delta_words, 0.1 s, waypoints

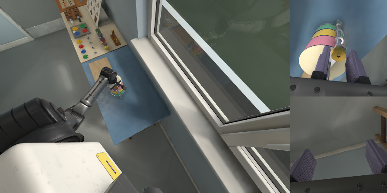R -247 836 -445, 0 100 0, -32 0 95, 94. L -222 789 385, 1 100 0, -69 0 -73, 31. Base. Head 46 69. Camera 1002, 0 93 36, 100 0 0

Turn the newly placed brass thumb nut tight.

R up 1 L down 8 ccw 4 B500499500 E498500
